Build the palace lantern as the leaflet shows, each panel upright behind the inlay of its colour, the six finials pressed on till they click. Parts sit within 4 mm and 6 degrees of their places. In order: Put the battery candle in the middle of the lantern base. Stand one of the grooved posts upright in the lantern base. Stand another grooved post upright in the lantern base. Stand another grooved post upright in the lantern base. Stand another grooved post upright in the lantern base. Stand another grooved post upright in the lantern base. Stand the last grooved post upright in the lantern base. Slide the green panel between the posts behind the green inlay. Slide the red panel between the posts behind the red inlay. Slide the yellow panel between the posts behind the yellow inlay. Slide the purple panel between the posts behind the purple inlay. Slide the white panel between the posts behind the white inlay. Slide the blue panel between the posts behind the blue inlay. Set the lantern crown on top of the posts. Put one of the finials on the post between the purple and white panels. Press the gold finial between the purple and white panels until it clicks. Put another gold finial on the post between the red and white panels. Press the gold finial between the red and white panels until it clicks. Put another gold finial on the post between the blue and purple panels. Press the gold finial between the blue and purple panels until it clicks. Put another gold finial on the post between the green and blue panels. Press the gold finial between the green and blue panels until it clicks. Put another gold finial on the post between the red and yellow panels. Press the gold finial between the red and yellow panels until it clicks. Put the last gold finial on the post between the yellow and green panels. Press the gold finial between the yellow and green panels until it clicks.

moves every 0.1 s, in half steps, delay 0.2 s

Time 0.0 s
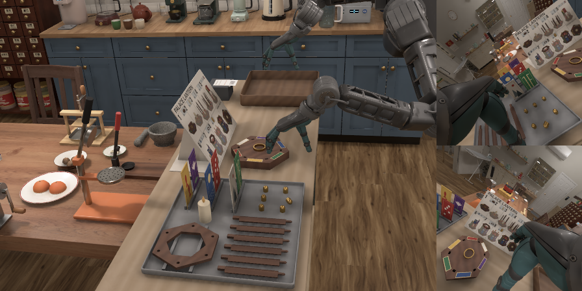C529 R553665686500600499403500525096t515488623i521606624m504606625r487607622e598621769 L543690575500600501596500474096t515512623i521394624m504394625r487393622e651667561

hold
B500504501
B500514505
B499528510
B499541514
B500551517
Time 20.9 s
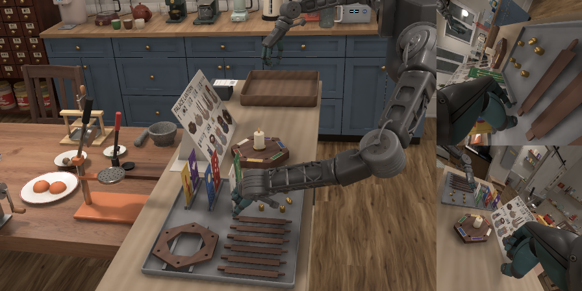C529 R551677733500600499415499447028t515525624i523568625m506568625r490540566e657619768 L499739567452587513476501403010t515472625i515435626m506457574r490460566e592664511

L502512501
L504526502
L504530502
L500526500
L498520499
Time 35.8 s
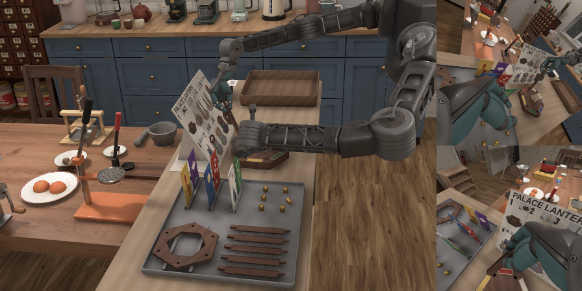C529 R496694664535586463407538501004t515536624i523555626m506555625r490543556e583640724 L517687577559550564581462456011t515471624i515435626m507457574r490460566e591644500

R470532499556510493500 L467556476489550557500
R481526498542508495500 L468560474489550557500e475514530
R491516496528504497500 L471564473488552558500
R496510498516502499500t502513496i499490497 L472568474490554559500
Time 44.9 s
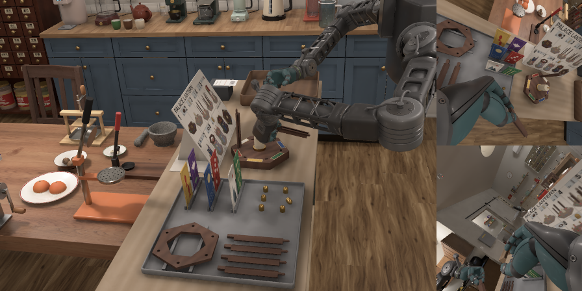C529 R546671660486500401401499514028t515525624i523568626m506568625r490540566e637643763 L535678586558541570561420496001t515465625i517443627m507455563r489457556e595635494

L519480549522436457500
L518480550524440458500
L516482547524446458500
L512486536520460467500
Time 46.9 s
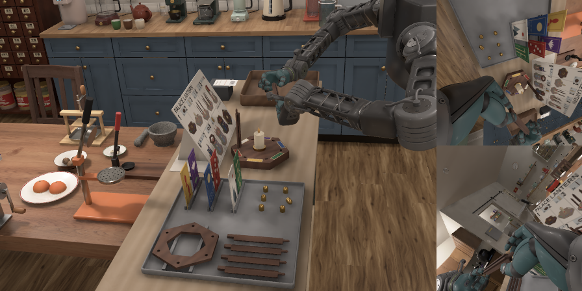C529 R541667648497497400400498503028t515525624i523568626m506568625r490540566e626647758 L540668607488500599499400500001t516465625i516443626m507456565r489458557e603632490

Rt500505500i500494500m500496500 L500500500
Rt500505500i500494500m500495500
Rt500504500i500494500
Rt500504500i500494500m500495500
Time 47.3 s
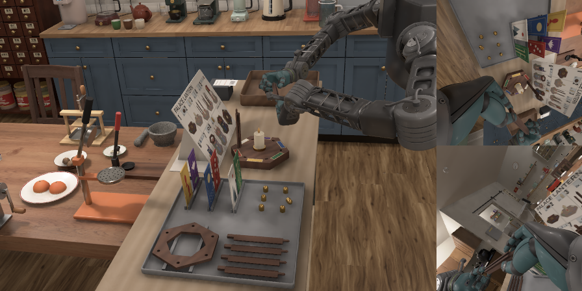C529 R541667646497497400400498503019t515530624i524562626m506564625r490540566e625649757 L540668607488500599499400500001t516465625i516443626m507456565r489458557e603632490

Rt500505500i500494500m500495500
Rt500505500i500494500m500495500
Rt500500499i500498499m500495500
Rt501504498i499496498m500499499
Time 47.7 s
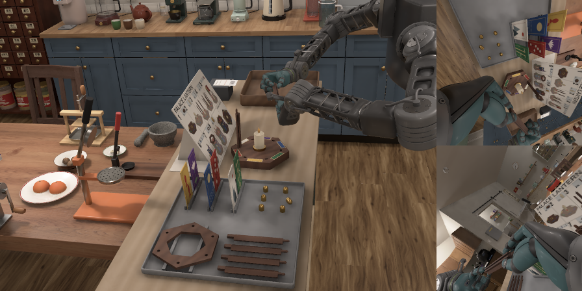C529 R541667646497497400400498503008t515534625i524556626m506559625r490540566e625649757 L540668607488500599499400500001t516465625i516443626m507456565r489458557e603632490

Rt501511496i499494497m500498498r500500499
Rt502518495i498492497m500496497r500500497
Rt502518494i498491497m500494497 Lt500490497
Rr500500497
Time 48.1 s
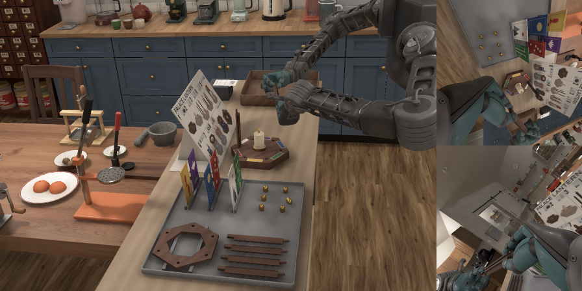C529 R541667646497498400400498503006t515534624i524554626m506556625r490540566e625649757 L540668607488500599499400500001t516465625i516443626m507456565r489458557e603632490

Rt503516495i497490496r500500497
Rm499493497
Rr500500497
Lt501492498i501507498
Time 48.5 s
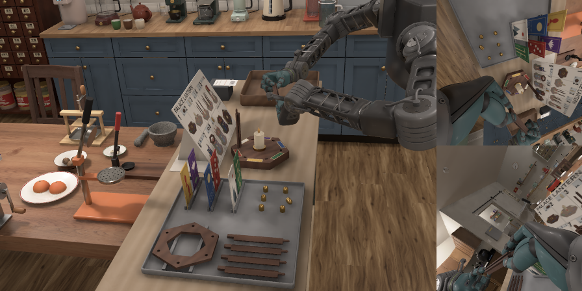C529 R541667646497497400400498503004t514537624i525554626m506557625r490540562e625649757 L540668607488500599499400500001t515465625i516443626m507456565r489458557e603632490

Rm500494497r500501497 Lt500497499i500502499
Lt500501500i500499500
Lt500503500i500497500
Rr500501499 Lt500505500i499495500
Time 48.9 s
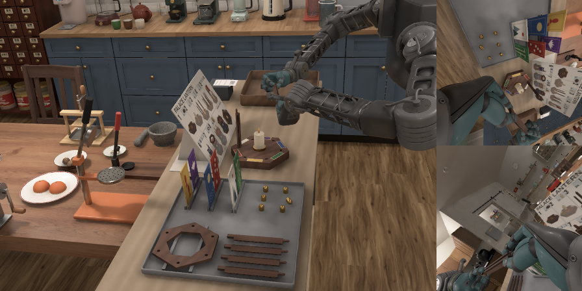C529 R541667646497497400400498503004t514536624i524554626m506556625r490540559e625649757 L540668607488500599499400500001t515465625i516443626m507456565r489458557e603632490

Lt500507500i499491499m500501503r500501504
Lt500503500i499494499m500502504r500501505
Rr500501499 Li500498499m500501507r500501506
Lr500501505
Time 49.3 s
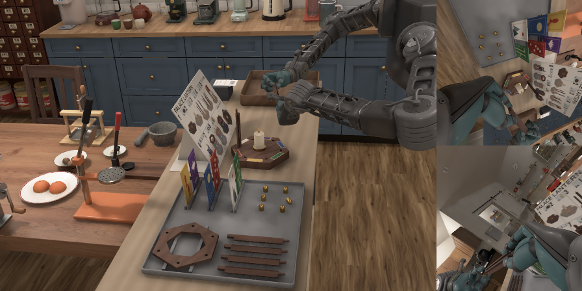C529 R541667646497497400400498503004t514536624i524554626m506556625r490542557e625649757 L540668607488500599499400500009t515471625i515437626m507456565r490458558e603632490

Lm499499504
L501500498
Lm500499502r500500501
Li500501500
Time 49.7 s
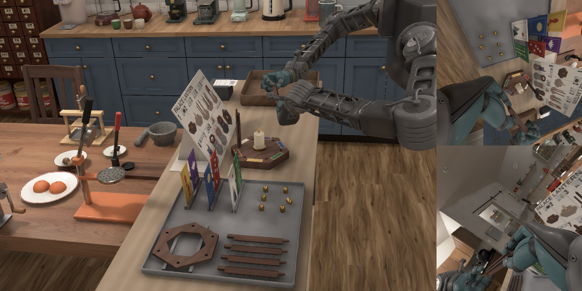C529 R541667646497498400400498503004t514536624i524554626m506556625r490543556e625649757 L540668607488500599499400500011t515472625i515434625m507457572r490460565e603632490

Lm500500501
hold
hold
R502504510504500500500 L497500468498502504500
R503510517513500501500 L494500438498504508500
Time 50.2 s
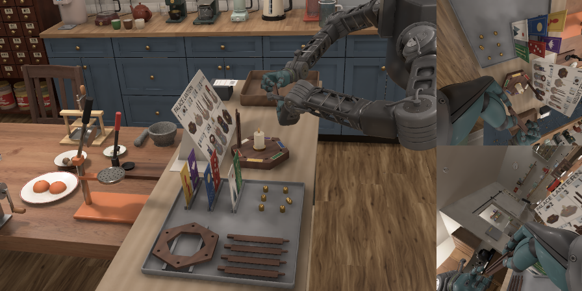C529 R541667646497498400400498503004t514536624i524554626m506556625r490543556e625649757 L540668607488500599499400500011t515471625i515435625m506457574r490460566e603632490

R508522506529498505500 L490504431497514521500
R510534489545496508500 L483508441493526534500
R506540478558492509500 L474512448490538546500
R503540470564488510500t504516494i497490496 L469516453489544557500
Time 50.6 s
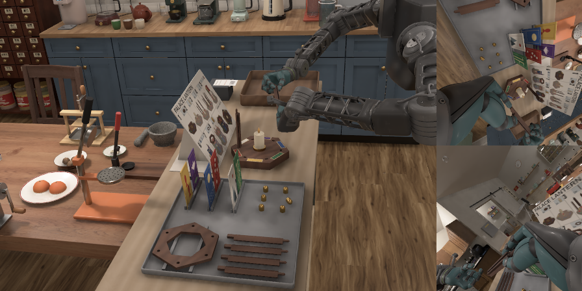C529 R542670648497509400400496502004t514536624i524554626m506556625r490543556e627647759 L539669597493501600507400501011t515471625i515435625m506457574r490460566e609628487

R492534465566484511500 L465518457489546561500
R482530463566480509500 L462522458487546560500
R471524458566476509500 L458524458487546560500
R464522454566472509500 L456526457488546558500e474516512
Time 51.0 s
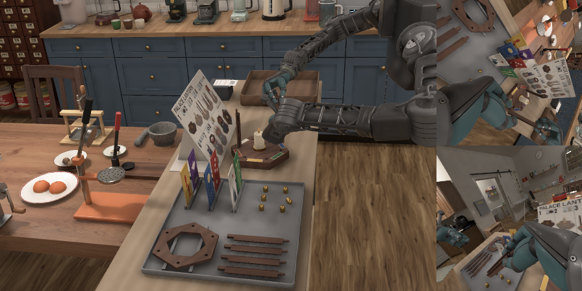C529 R542682641504557418401490488004t515537624i524554626m506556624r490543556e624653755 L533673585525513596550413499011t515471625i515435625m506457574r490460566e609629487

R457520451565470506500 L458528458486546558500
R449518448565468504500 L458530458486546559500
R440518448563468503500 L458536458486546559500
R434520447560468504500 L459538461486546558500
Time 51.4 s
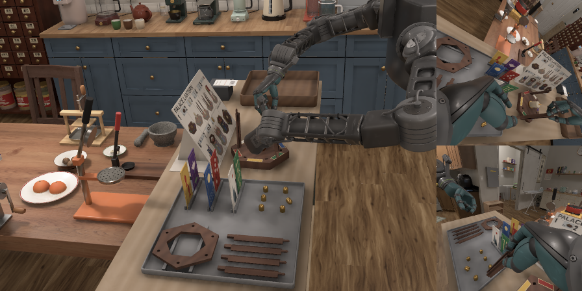C529 R535687634512586451406495467004t515537624i523554626m506556624r490543556e602649743 L525679577543534584577438485011t515471625i515435625m506457574r490460566e603633490

R428524451560468504500 L460540464486548558500
R426530455560468504500 L461542464486548559500
R427536462557470506500 L463546465486548559500
R437540470552474507500 L466550464484548559500
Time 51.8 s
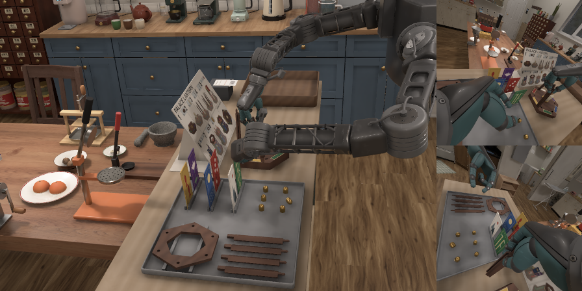C529 R519694623517599505419516444004t515537624i523554626m506556624r490543556e580640717 L515689566548565559587477456011t515471625i515435625m506457574r490460566e597639494

R453534483539482507500 L469554468484548559500
R471524491525488507500 L470556469484550559500
R485514500514494504500 L471560471482550558500
L473562472482548558500e490520517
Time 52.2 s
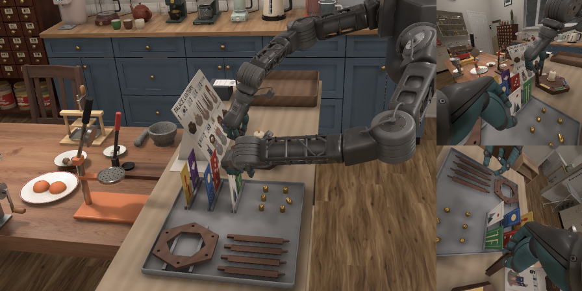C529 R507701619509591539428533439004t515537624i523554626m506556624r490543556e572635689 L507701558531588536569506428011t515471625i515435625m506457574r490460566e593646499

L477564474482548558500
R500502500 L480570473482550558500
L481576474480550557500
L483578475480550557500
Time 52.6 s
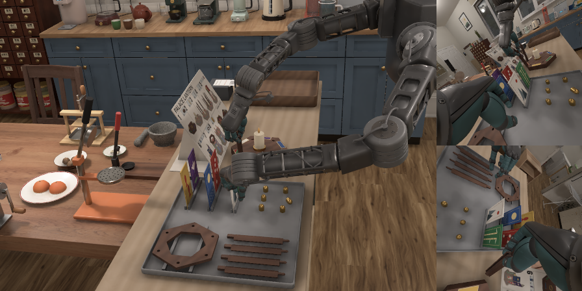C529 R506702619508590543429535439004t515537624i523554626m506556624r490543556e572635685 L500715551499598518532518407011t515471625i515435625m506457574r490460566e590651503

L487578476479548554500
L488576479482544549500
L490558484485534537500
L493538490491522524500
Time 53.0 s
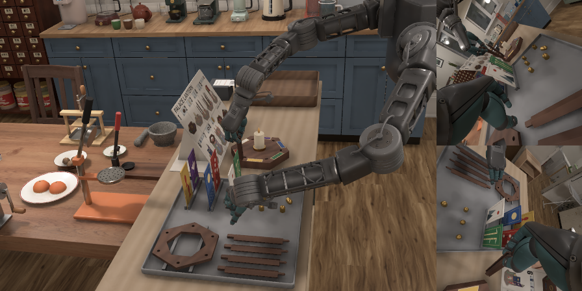C529 R506702619508590543429535439004t515537624i523554626m506556624r490543556e572635685 L496730546468594512495511401011t515471625i515435625m506457574r490460566e590658508

L496518494494510513500
L501506498497504505500
Rt502516494i498489496m500495498 L500500500
hold
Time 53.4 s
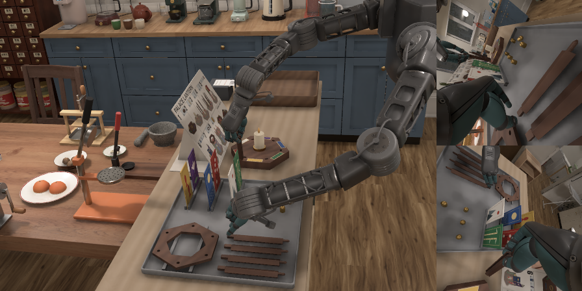C529 R506702619508590543429535439004t515537624i523554626m506556624r490543556e572635685 L494739544452587512476501403011t515471625i515435625m506457574r490460566e590663512

R500500500
hold
hold
hold
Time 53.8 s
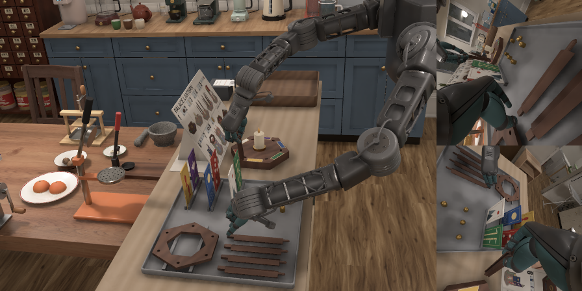C529 R506702619508590543429535439004t515537624i524554626m506556625r490543556e572635685 L494739544452587513476500403011t515471625i515435625m506457574r490460566e590663512

R508504545498502499500e501494551 L500512500
R514508584496502498500 L500526500501498498500
R512514578496502498500 L501532507
R507518536 L501528503
R504516506 L501518494
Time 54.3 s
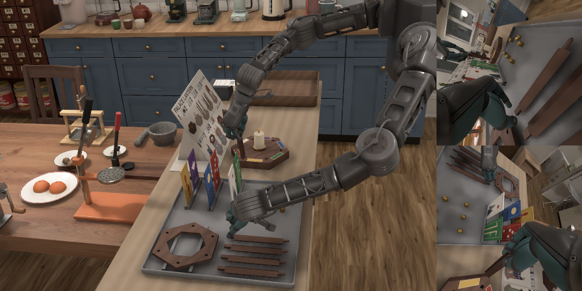C529 R507703628508591542428534440004t515537624i524554626m506556625r490543556e573635695 L494742544452587512476501403011t515471625i515435625m506457574r490460566e589664514

R500514500 L499510497t500494500i500505500
R501512503 L499506502
R500510504 Lt500494500i500505500
R500508504 Lt501494499i501505500
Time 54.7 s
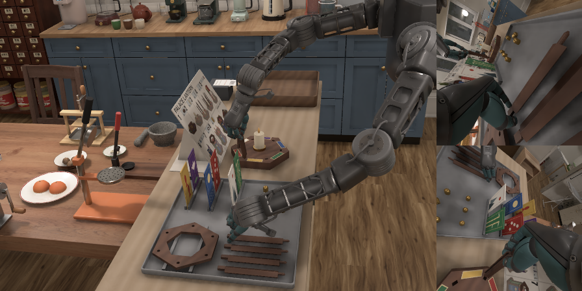C529 R508706632509591541428534439004t515537624i524554626m506556625r490543556e574637700 L494746544452587512476501403010t515471625i515435625m506457574r490460566e588666516

R501506507 Lt501494499i501505500
R505496518488500501500 Lt500498499i500502499
R508490535476500504500 L502502501t501494498i501506498m500500498r500500499
R510484553466500506500t503514495m499493497 Lt500495498i500505498m500500497r500500497
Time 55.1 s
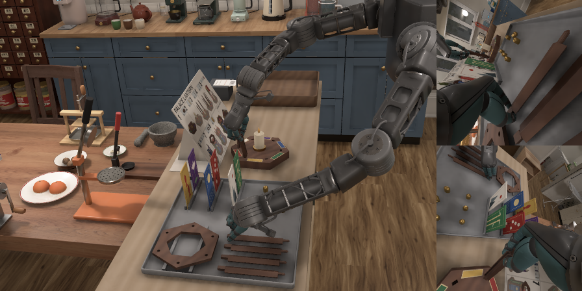C529 R508708633509591541428534439003t515537624i524554626m506557625r490543556e574637700 L494746544452587512476501403001t515465625i516440626m506457574r490460566e588666517

R513484566459500507500e549512618 Li501504499m500500497
R515490571456500508500e560516616 Lm500500497r500500497e497494496
R516496569459500507500e567520602 Lm500500497r500499498
R513502552471502506500
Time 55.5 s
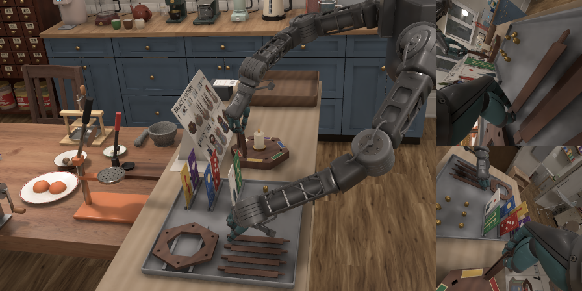C529 R510705642504598518427516433003t514537624i524554626m506557625r490543556e581639720 L494746544452587512476501403001t515465624i516441625m506456572r490460563e588666516

R508506535483502503500
R504504515
hold
hold
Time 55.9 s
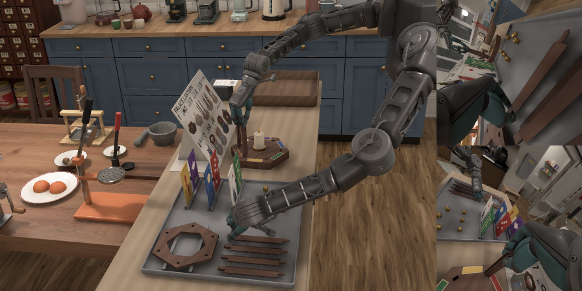C529 R512704653499600497426497432003t514537624i524554626m506556625r490543556e592643736 L494746544452587512476501403001t515465624i516441626m506456569r490459561e588665516

R499500502
L500498500
R500508500 L503468499497500488500
R500518500 L508428497493500472500
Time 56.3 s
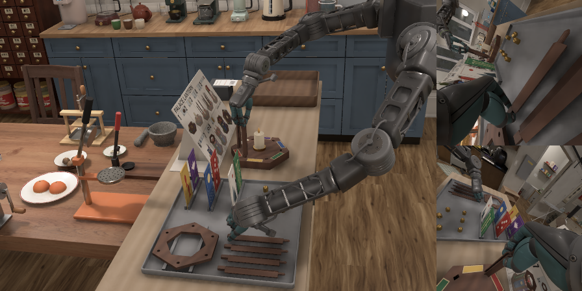C529 R512705653500600496426497432003t514537624i524554626m506556625r490543556e592643736 L494746544452587512476501403001t515464624i516441626m506456569r490459561e588665516

R499518497 L513406495490500464500
R498512499t503513496i498490497m500495498 L523406493490500460500
R502508501t501505499i499496499m500498499 L534412494491500458500
Rt500499500i500501500m500501500 L542414491491502458500t501494499i500506498m500500499r500500499
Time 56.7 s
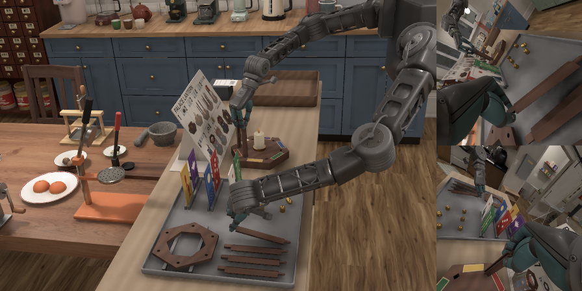C529 R512707653499600496426497433003t514537624i524554626m506556625r490543556e592644736 L496734543467594508476500403001t515464624i516441626m506456569r490459561e586658512

Rt500498500i500504500m500503500 L552422487490502460500e493458481
Rt500496500i500505500m500505500 L560430486492500461500
Rt501489500i500517500m500511500r500499504 L565436484492500461500t502494499m500500499r500500499
Rt501492500i499512499m500508500r500499505 L568440483492500461500
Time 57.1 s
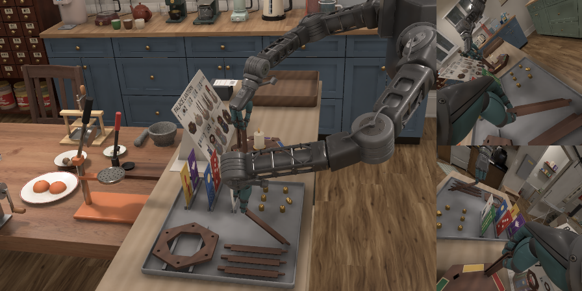C529 R512708653500600496426497433007t514535624i525556626m506558625r490543556e592644735 L506716541496600501476500403001t515464624i516442625m506456568r490459561e584649508

Ri499507499r500499505 L560436486494500471500
R500498500m501502500r500499505 L548432487496500480500
R500478500t500499500r500499505 L533440491
R500452500r500499504 L517458497500500496500
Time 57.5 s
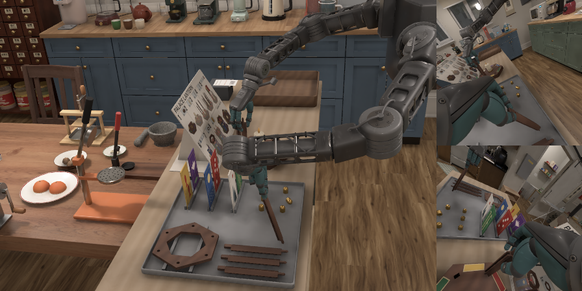C529 R512708653500600496426497433027t515526624i524569626m506567625r490542560e592644735 L519705537520598495476500403001t516465625i516442625m506456567r490459560e587644502

R499444502 L509478500t500495498i501504499
R497448501 L502490501
R501462498
R500476500
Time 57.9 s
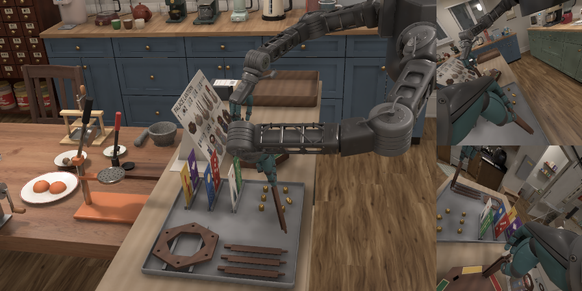C529 R512700653499600496426497433028t515525624i524568626m507568625r490540565e592642737 L526693536526596494476500403000t516464625i516442625m506456567r490459560e590640499

R500488500
hold
R500498500
hold
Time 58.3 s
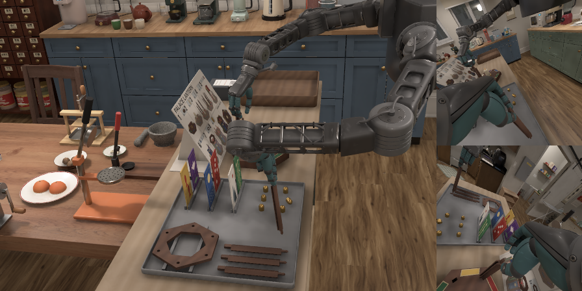C529 R512694653500600496426497433028t515525624i524568626m507568625r490540566e592639737 L526693536526596494476500403001t516464624i516441626m506456567r490459560e590640499

hold
hold
R516464523480520500500e532490539 L498502523485476484500
R534428545460538497500e569488574 L498502547470450470500t500493498i501507498
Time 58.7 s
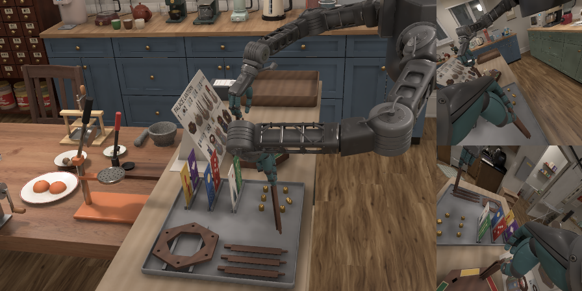C529 R512694653500600496426497433028t515525624i524568626m507568625r490540566e592639737 L526693536526596494476500403001t516464624i516441626m506456567r490459560e590640499

R550426550448544493500e587496578 L498502561465440466500m500500499
R558446531440540492500e596506569 L501498555467438467500t500492498i501508497m500500498r500499499
R563466516434534491500e598510559 L502492552469436468500t500490497i501509497r500499498
R563480512430530489500 L504490553472434469500t500489496i501511496m500499498r500499497e496492500
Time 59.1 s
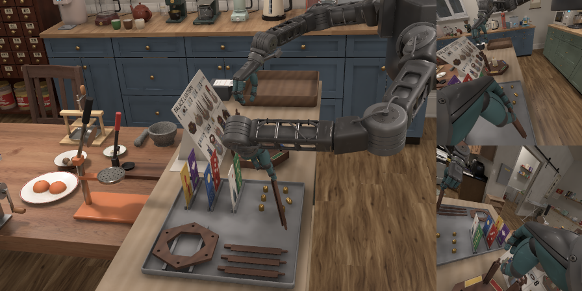C529 R517684659498597477415487449028t515525624i524568626m507568625r490540566e604638750 L526693542542590488498488401001t515464624i516441626m506456567r490459560e587641501

R559488506428524489500 L505486555476430471500t502487496i502512496m500499498e503490495
R553494500431520488500 L508482550478432472500t502486495i502513495m500499498r500499498e506490492
R538498500447512491500 L507486536485448480500t503484495i503514495m500500498
R522500499466506493500 L504490524493468488500
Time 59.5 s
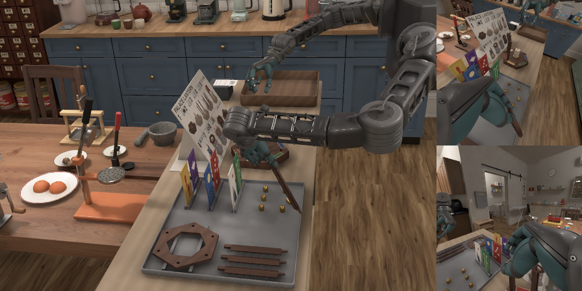C529 R532676661493571430404476485028t515525624i524568626m507568625r490540566e624640760 L528690556568573498542459419000t514464624i516442625m506455565r490458557e586640502

R512498497477504493500e505488504 L503492517498478490500
R512500497478504494500e496466505 L502494514497478492500t502490497i500510496
R512500499480506495500e492462507 L504494515495478491500t502494498i500507498
R513500500480504495500e496480503 L504494515495480491500i500507498m500500501r500500501
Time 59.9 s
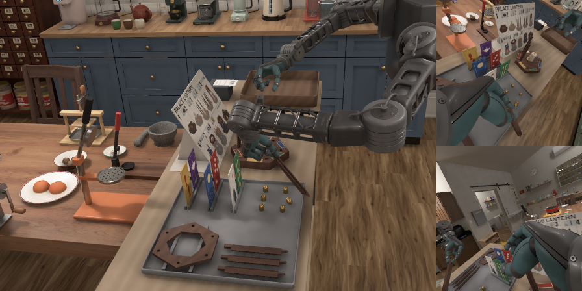C529 R538674660492547412402480498028t515525624i524568626m507568625r490540566e631640762 L530687563575565514557447438000t514463624i518442625m507455563r489457556e587639501

R515500500475504493500e505496503 L504492520496474489500r500501501
R525498498458506487500e513510501 L510486531495456482500m500500502
R531496499444510483500e513516500 L515480544495438473500
R527496499452508484500 L517476550497430468500
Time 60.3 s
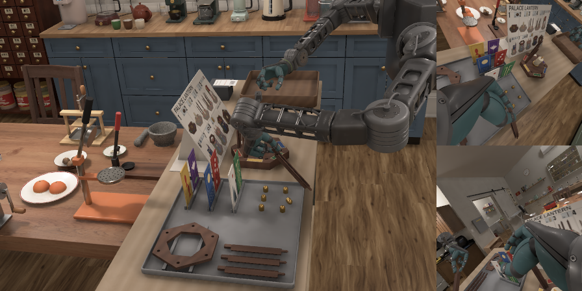C529 R540673660490532406401484505028t515525624i524568626m507568625r490540566e630635763 L530686567576560525563440450001t515465624i516442625m507455563r490457556e589638499

R516494499469504490500 L518474552502428468500
R507496499485502495500 L518476552504428467500
R504500497495500497500 L519476553508430464500
L519478553511432461500
